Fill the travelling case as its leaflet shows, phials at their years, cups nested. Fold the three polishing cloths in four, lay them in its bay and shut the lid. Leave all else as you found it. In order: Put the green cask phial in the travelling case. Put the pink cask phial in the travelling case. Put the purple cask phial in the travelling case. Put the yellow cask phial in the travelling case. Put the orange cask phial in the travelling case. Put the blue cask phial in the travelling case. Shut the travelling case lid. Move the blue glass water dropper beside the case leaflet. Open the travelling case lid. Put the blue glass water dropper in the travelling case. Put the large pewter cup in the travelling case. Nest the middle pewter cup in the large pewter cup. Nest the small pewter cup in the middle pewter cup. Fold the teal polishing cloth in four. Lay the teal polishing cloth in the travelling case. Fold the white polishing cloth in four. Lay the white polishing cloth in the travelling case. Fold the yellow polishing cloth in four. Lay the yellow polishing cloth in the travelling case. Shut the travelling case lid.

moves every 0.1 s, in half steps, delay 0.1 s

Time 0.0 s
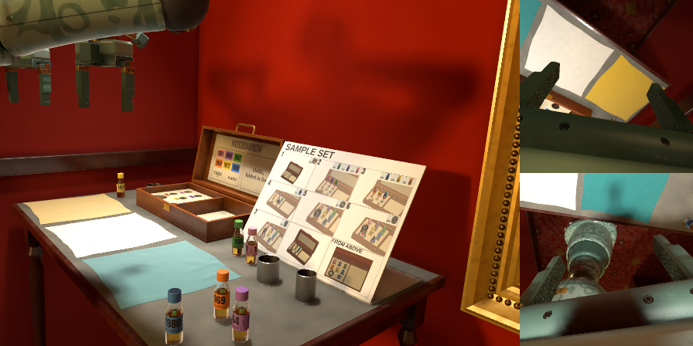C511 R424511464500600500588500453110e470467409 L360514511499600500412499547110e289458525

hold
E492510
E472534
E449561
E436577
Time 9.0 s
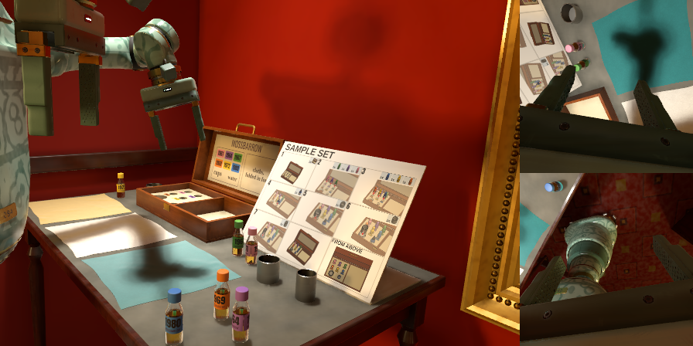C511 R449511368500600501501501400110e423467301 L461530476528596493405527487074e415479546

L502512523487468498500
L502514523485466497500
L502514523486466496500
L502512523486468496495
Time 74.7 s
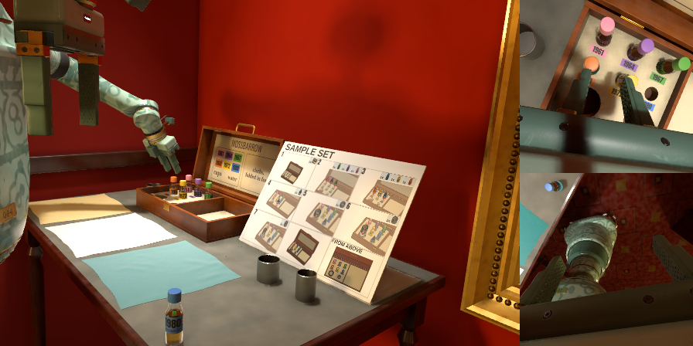C511 R449511368500600500501500400110e423467301 L432568593531587539578500437038e353486556

L558488411501530498500
L558488409500530500500
L559488407498532499503e532504506
L556490408498530499500e532506506
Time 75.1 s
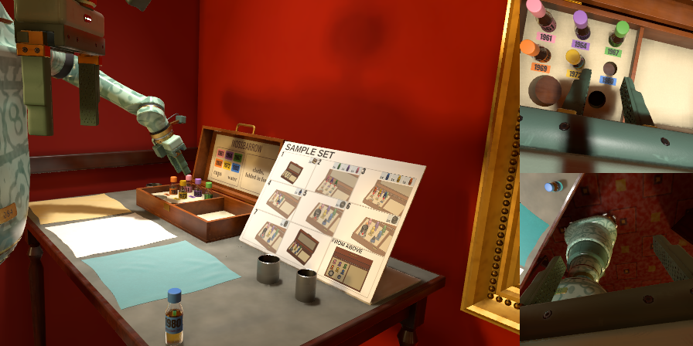C511 R449511368500600500501500400110e423467301 L446565571541586530559500419039e359486558

L554492406500530500500e541506507
L548494405500528500500e543504504
L540496402500526500500e543504504
L535498399500524500500
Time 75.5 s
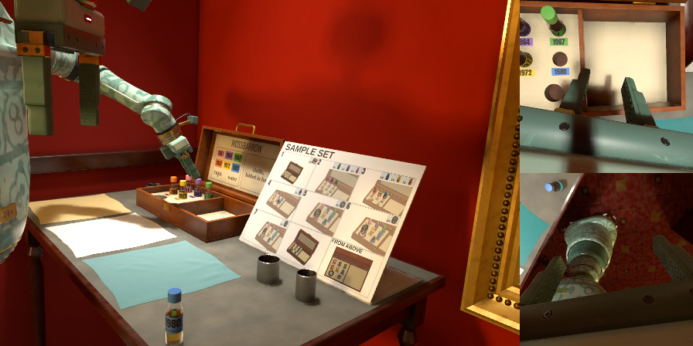C511 R449511368500600500501500400110e423467301 L456564553545586522543500410041e365487558

L532498397500524500500
L532498397498524499500
L532500397498524499500
L532500397500524500500
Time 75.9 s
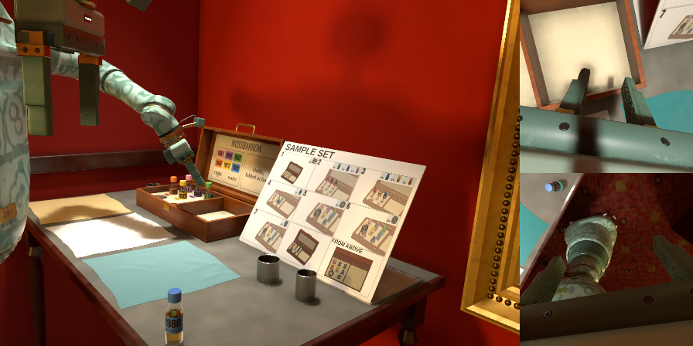C511 R449511368500600500501500400110e423467301 L463563531549586513526500403041e377488559

L532500397500524500500
L531498398500522500500e579506482
L531498398500524500500e582500477
L532498397500524500500
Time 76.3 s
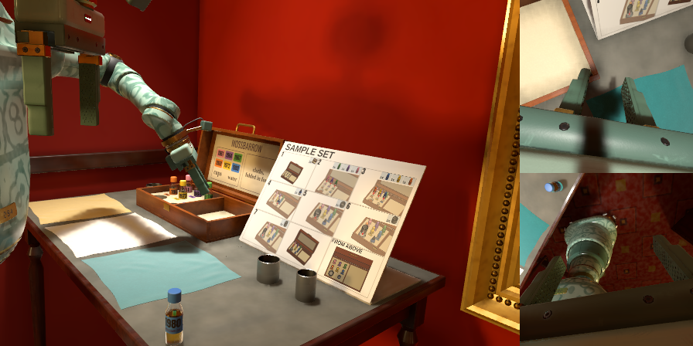C511 R449511368500600500501500400110e423467301 L470563509550586505509501400041e393489556

L532498397499524502500
L529498397497524501500
L528500396498524499500
L519502395500522500500e576504450
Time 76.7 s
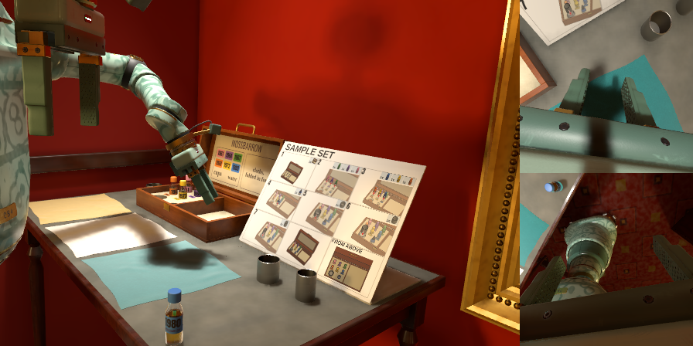C511 R449511368500600500501500400110e423467301 L477564484550586494489500401041e415491546

L511502395500520500500e572504445
L499506396498518499500e563510444
L487510396498518499500e558514440
L483510395500518500500
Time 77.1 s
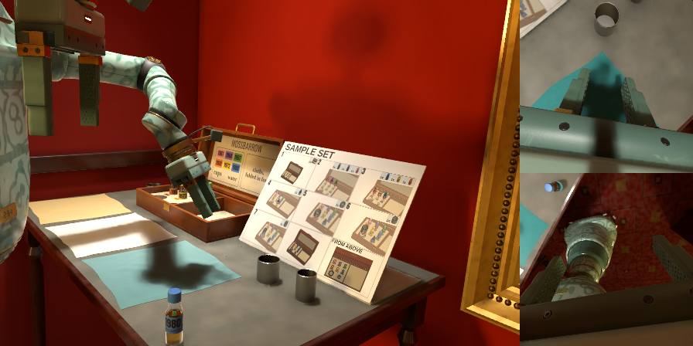C511 R449511368500600500501500400110e423467301 L477565464549586488477500403041e427492536

L483510395500516500500
L483512395500516500500
L482510393500516500500
L484510394498516499500e542514418
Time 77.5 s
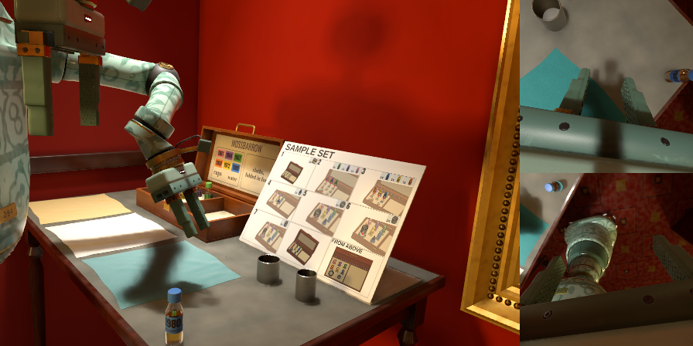C511 R449511368500600500501500400110e423467301 L474567441547587483465501406041e438496521

L483510395498516499500
L483510398500516500500
L485508406500514500500
L486506419498514499500
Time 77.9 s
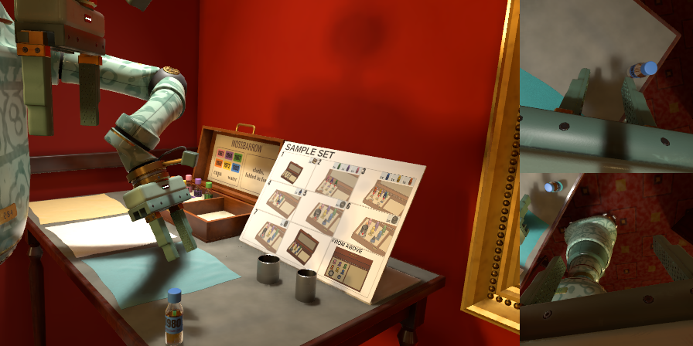C511 R449511368500600500501500400110e423467301 L470570417545587477453501412041e447500498

L486506434498512499500
L491504451500508500500
L494502465500506500500
L497500483
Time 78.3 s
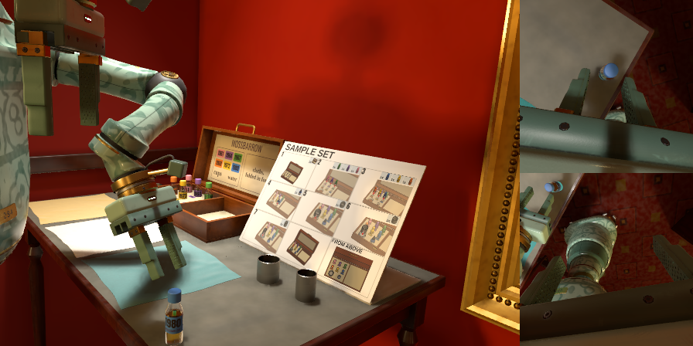C511 R449511368500600500501500400110e423467301 L468571406543587475448501415041e448502490

L498500496
hold
hold
hold
hold
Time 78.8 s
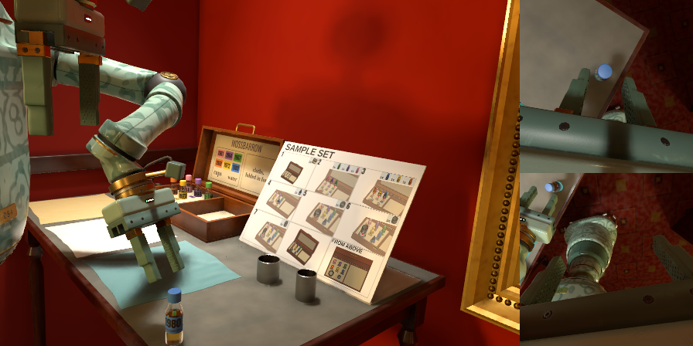C511 R449511368500600501501501400110e423467301 L468571404543586474447501415041e448503488

L501506498500500500497
L504516498
L508524496499500502500
L511530495499500502496e496514492
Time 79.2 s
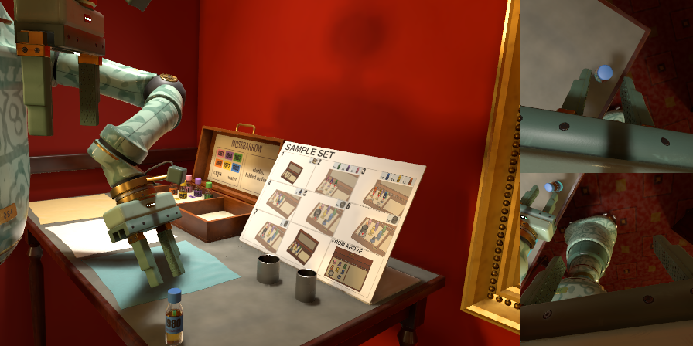C511 R449511368500600500501500400110e423467301 L469574404543587474447500415038e448504488

L511530495
L508526496
L507522497
L506516499
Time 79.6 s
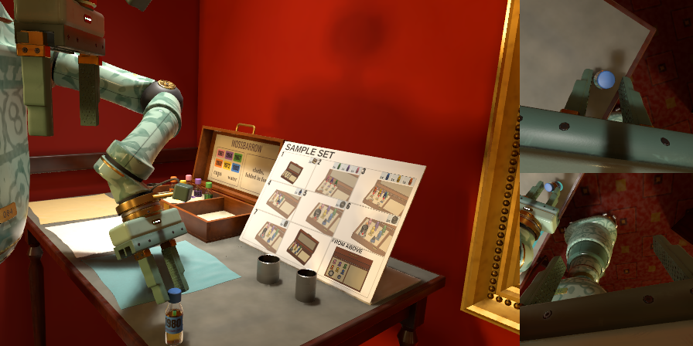C511 R449511368500600500501500400110e423467301 L471581403542587473447500415034e447508486

hold
hold
L500498500500500500490
hold
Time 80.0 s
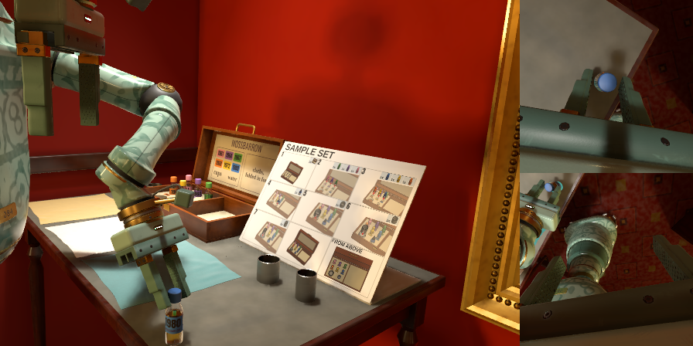C511 R449511368500600500501500400110e423467301 L471582403542587473447500415029e447509486

hold
L498498499500500500489
hold
hold
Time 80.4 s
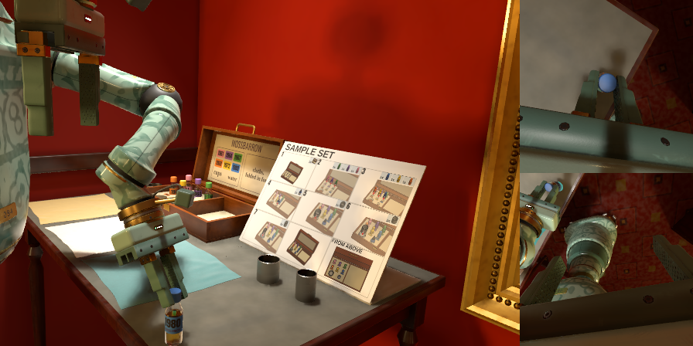C511 R449511368500600500501500400110e423467301 L471582403542587474447500415020e447509485

hold
L501482503500500500492
L501462503
L499442504
L500434512500498500500
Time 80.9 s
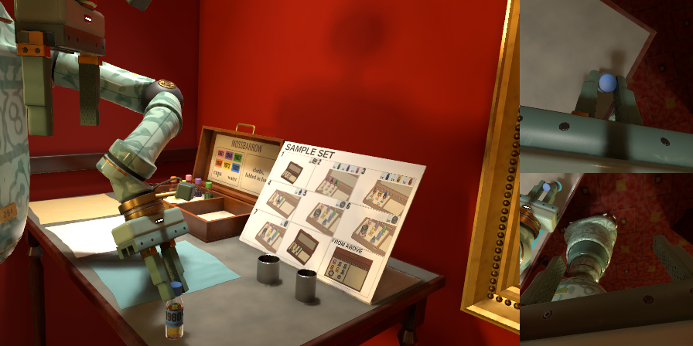C511 R450511368500600501501501400110e423467301 L472578403542587473447500415020e447506486

L502440537500494500500
L506454564500490500500
L508472586500486500500
L510484602500482500500e482478582
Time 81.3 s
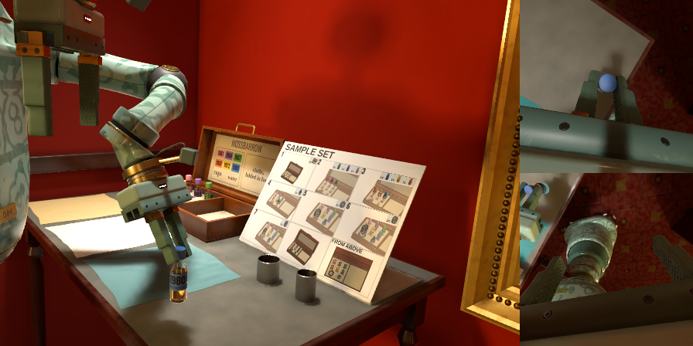C511 R449511368500600501501501400110e423467301 L472566411543587475450500413020e448498494

L509488606500482500500e476480584
L509488606500482500500e468482585
L510490609502482501500
L510490609502482501500
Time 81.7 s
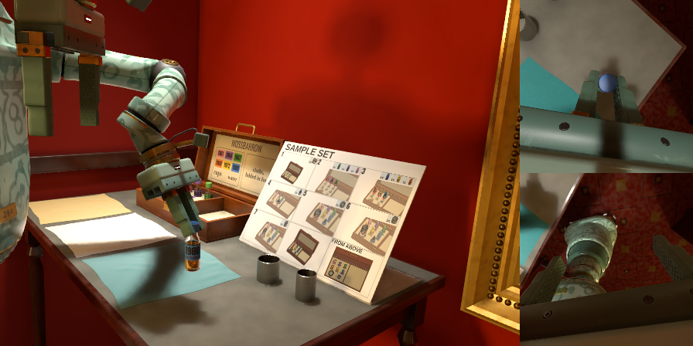C511 R449511368500600501501501400110e423467301 L474562433546586480462499407020e443494513

L509488606500482500500
L508488608500482500500
L509488606502482501500e445482569
L509488606502482501500e442482563
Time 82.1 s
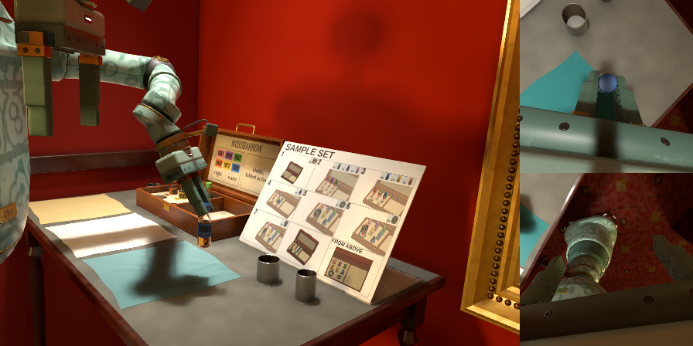C511 R449511368500600501501501400110e423467301 L477560459548587487476499403020e429491534

L507488605501482498500e437486559
L504490608501480498500e432490556
L494492608500478500500e429494549
L486494606500476500500e427494545
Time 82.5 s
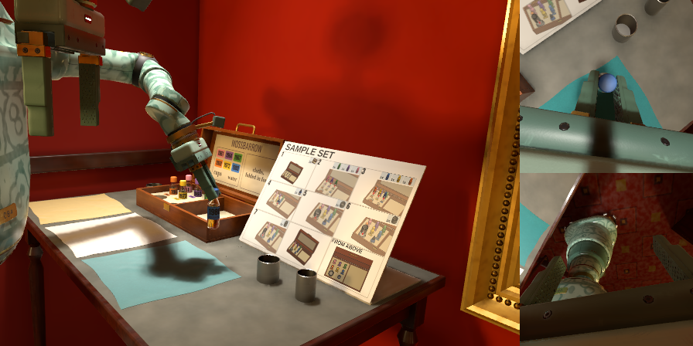C511 R449511368500600501501501400110e423467301 L478558479550587494488499401020e419489544

L480498604502474501500e428494541
L479498606502474501500e426496535
L476498606500474500500e425496530
L476496606500474500500
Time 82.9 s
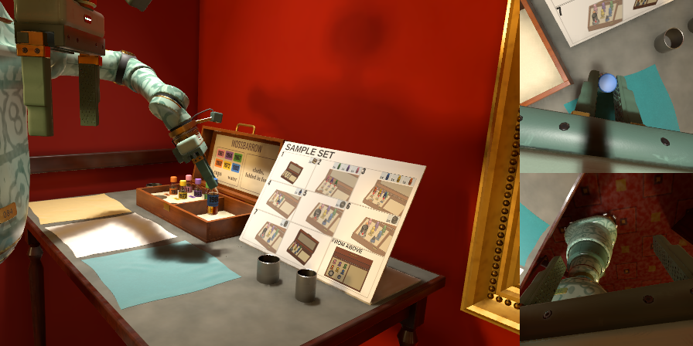C511 R449511368500600501501501400110e423467301 L475557502549587503507499400020e403488553

L475496603502474501500
L476498606502474501500
L475498608500474500500
L476496606501474498500
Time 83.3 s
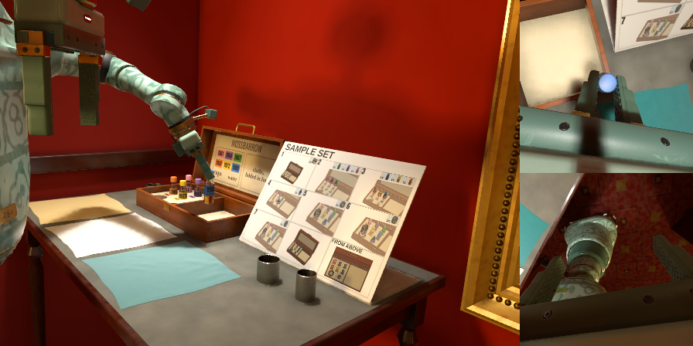C511 R449511368500600501501501400110e423467301 L469557527547587513528499404020e383487558

L472498604503472499500
L471498606502472501500
L468500603500470500500
L462504597500468500500
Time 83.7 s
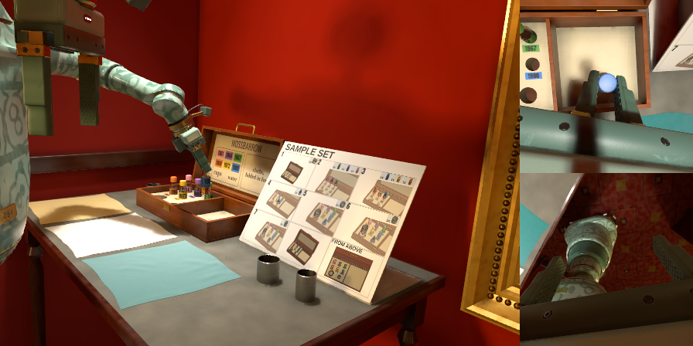C511 R449511368500600501501501400110e423467301 L464556547544587522545500410020e375487559

L458506597500464500500
L456508593502464501500
L461518582502468501500
L469528566501474498500
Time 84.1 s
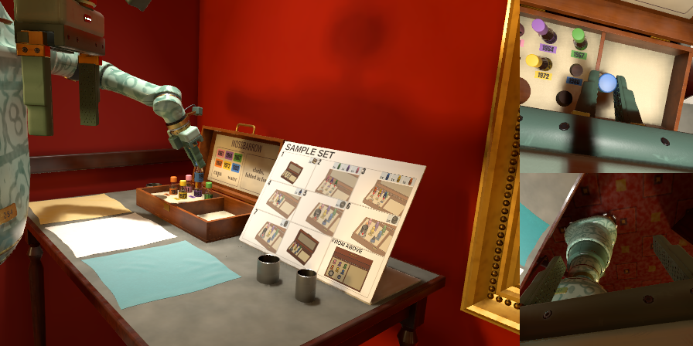C511 R449511368500600501501501400110e423467301 L456558569537587532566500425020e367486559

L480540542501484498500
L491548518
L499544504
L500534500
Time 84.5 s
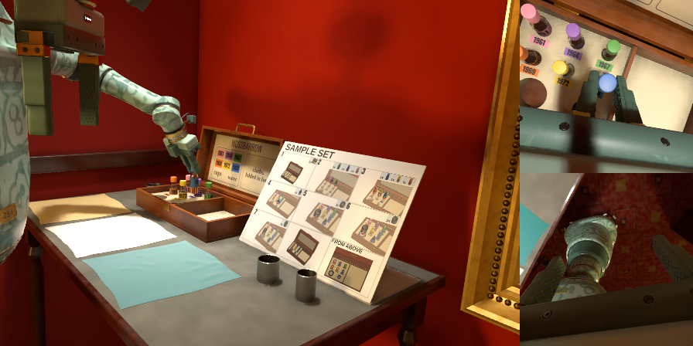C511 R449511368500600500501500400110e423467301 L451568579533587537575500434020e369487559

L498516499
hold
hold
L497500501
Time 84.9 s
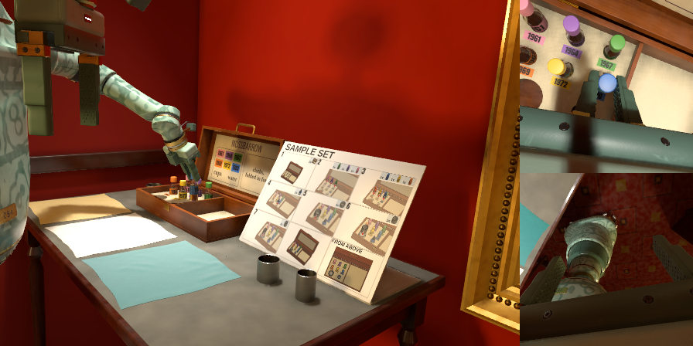C511 R449511368500600500501500400110e423467301 L451571579533587537575500434020e370487559

L497504501
L497506501
L500504500
L500504500
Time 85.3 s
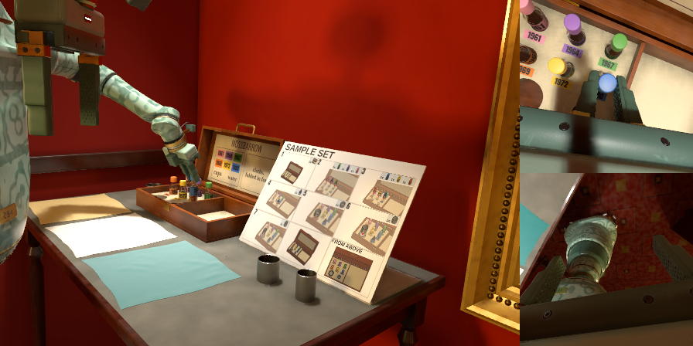C511 R449511368500600500501500400110e423467301 L451572579533587537575500434020e370487559

L500506500
L498508499
L498510499
L498512499
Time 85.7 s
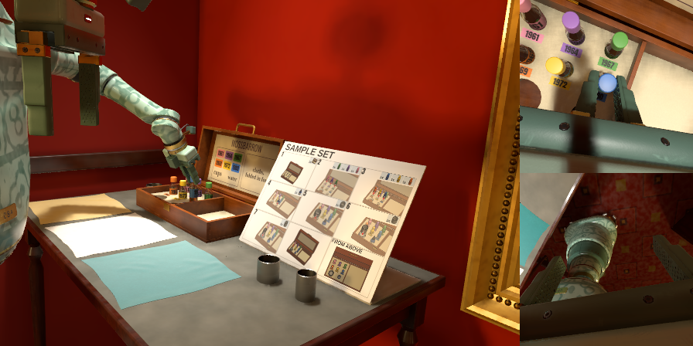C511 R449511368500600500501500400110e423467301 L451574579533587537575500434020e371487559

L500514500
L500514500
L500514500
L498514499
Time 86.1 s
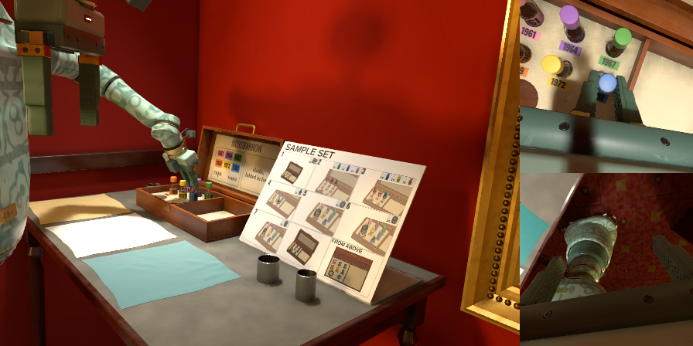C511 R449511368500600500501500400110e423467301 L451577579533587537575500433020e373488559

L498512499
L498508499
L500504500
L500502500
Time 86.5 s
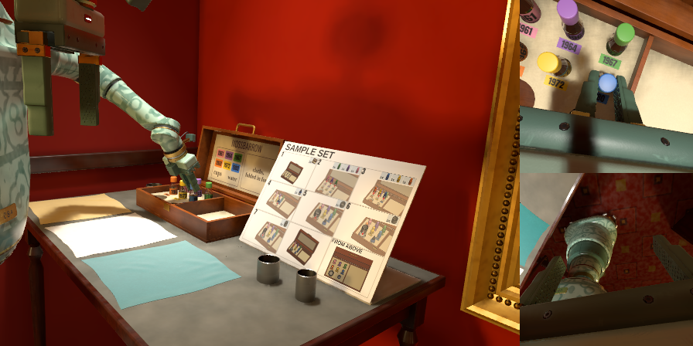C511 R449511368500600500501500400110e423467301 L451580579533587537575500434020e375488559

hold
hold
L500498500500500500515
hold
hold
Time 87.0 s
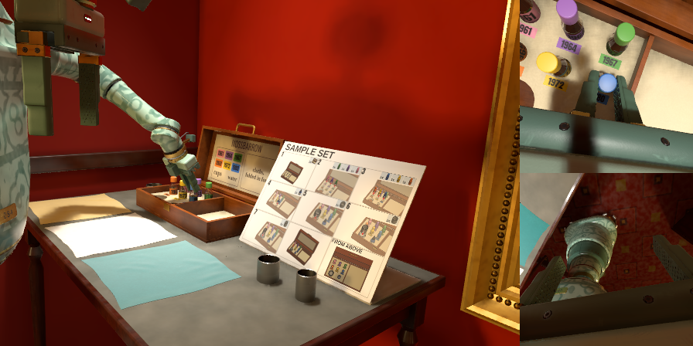C511 R449511368500600500501500400110e423467301 L451580579533587537575500434031e375488559

hold
L498498499
L495484497
L493468496500500500505
L492450495
